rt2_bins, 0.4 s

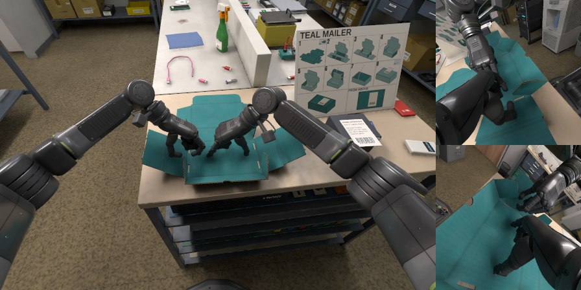R 500 -31 12, 1 -2 -100, -5 100 -2, 73, tips 16 -12 122, 15 108 123, 6 43 75, -10 40 66, -22 39 60. L 469 93 35, -30 -4 -95, -11 99 0, 14, tips 18 -26 107, 17 -68 108, 6 -43 74, -10 -41 64, -22 -39 58. Base. Head 0 48. Camera 76 0 542, 66 0 -75, 0 -100 0

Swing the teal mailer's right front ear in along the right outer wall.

0 128 128 128 128 128 128 102 127 128 128 128 128 128 128 128 128 128 128 128 128 128 128 158 133 150 134 78 126 217 128 128 128 128 128 128 128 128 128 128 128 129 128 128 129 128 128 128 128 128
